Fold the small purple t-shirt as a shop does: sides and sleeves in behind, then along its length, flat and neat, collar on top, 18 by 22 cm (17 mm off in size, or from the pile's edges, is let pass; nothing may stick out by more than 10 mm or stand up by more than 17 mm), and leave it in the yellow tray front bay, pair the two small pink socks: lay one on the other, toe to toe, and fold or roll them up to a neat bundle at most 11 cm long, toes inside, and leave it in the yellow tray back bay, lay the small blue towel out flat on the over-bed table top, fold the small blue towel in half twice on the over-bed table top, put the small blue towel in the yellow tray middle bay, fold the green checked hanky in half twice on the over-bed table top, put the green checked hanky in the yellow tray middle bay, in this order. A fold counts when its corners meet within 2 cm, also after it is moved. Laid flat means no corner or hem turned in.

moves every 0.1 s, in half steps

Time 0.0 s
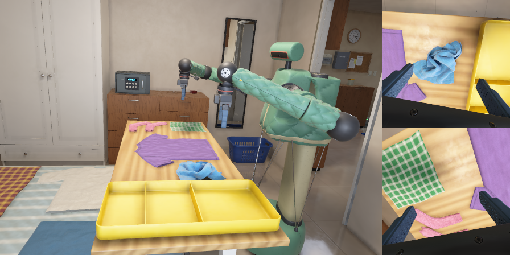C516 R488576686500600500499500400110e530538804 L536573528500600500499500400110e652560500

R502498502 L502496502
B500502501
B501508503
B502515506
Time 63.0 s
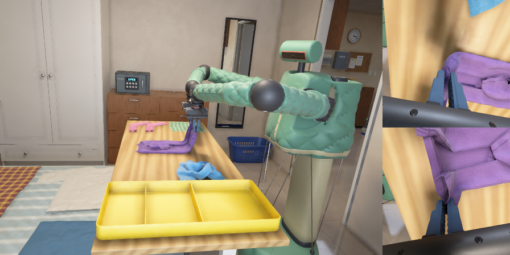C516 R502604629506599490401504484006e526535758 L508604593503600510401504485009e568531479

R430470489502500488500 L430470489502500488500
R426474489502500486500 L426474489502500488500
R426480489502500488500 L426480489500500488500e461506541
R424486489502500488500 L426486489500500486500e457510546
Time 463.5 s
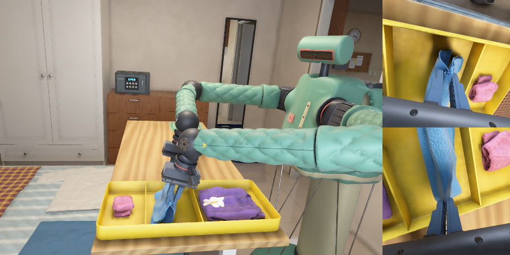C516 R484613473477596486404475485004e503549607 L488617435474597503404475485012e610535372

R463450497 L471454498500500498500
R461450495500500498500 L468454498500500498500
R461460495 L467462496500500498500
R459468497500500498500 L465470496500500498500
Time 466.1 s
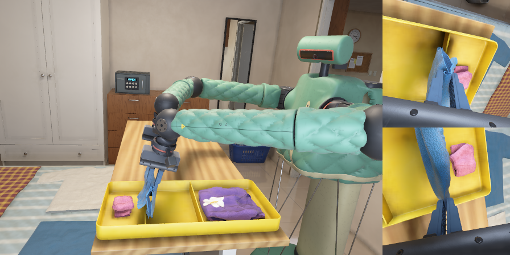C516 R467600470479597486404477485004e504544603 L473604433476597504404477485012e600530377

R492476503499500506500 L494474501499500506500
R488478500499500508500 L490480501499500508500
R484484500497500510500 L484486500497500510500
R482490498498500512500 L482490498498500512500
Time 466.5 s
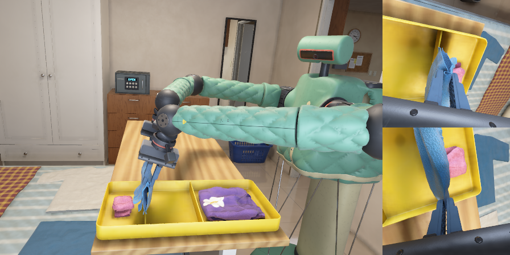C516 R464596470472595485406470485004e504541603 L470600432470595503406470485012e601530377

R480492501498500512500 L480492499498500512500
R484498500498500512500 L484498500498500512500
R486506500498500514500 L486506502498500514500e490508503
R492512501498500514500 L492512501498500514500
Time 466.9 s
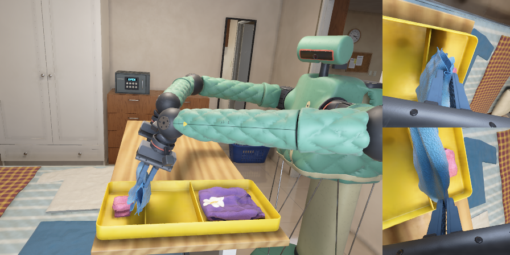C516 R460597469463592484409461486004e504540603 L466601431460592501409461486012e601530377

R500514502498498512500 L498514502498500512500
R504514503499498508500 L504514503499500508500
R506512503499500506500 L506510503499500506500
R506508503 L508506501499500504500
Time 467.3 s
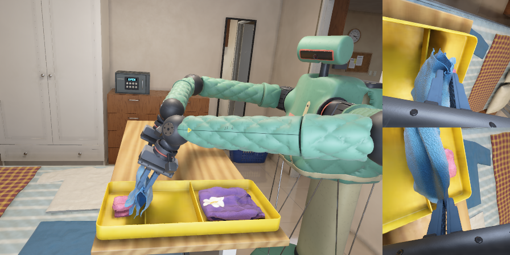C516 R461601469458589483412455486004e504541604 L466605431455589500412455486012e603532376

R506504503 L506502503
R504500503500500502500 L504498503500500502500
hold
hold
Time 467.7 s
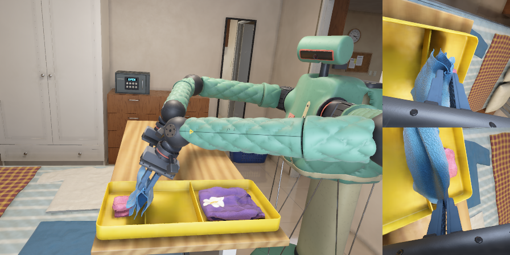C516 R461601470457589483412454486004e504541604 L467605432454589500412454486012e604533375

hold
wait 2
R504496503
R506496503498500502500 L506496503
R513496504499500504500 L513498504499500504500
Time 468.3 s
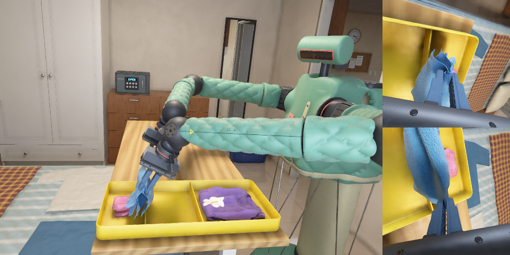C516 R462601470456588482412454486004e504541605 L467605432454589500412454486012e604533375

R519498506499500506500 L517498504499500506500
R525498505499500506500 L521500505499500506500
R527498507499500508500 L525500505499500508500
R529500506499500508500 L525502505499500508500
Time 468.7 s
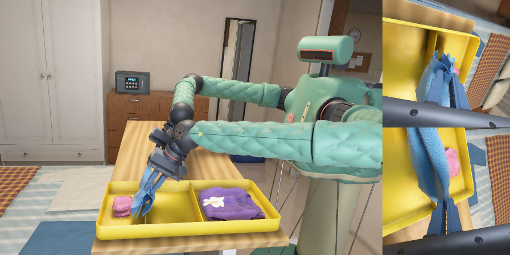C516 R467602471451585482415449486004e504541606 L472606432449586499415449486012e609535373

R531504506499500506500 L525504507499500508500e511506495
R529508506499500506500 L525508507499500506500
R529510506499500506500 L525508507499500506500
R529510506501500506500 L525510507499500504500
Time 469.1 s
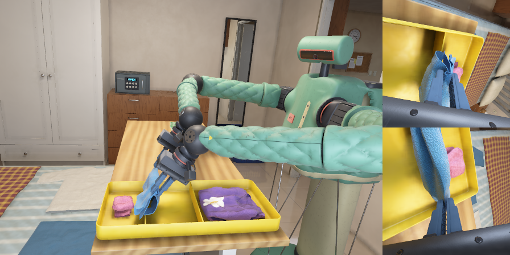C516 R473604471448583481418445487004e503541607 L477608433444583499418445487012e614536371

R527512507500500504500 L527512505499500504500
R527514507499500504500 L527516505
R525518507 L525516507500500502500
R519516506 L519514506498500502500
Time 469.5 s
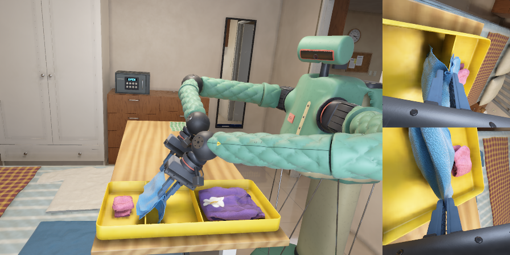C516 R478608472446582481419443487004e503542608 L482612434443582498419443487012e618539369

R515514504 L515510504
R511510505 L511506505
R508504503 L508502503
hold
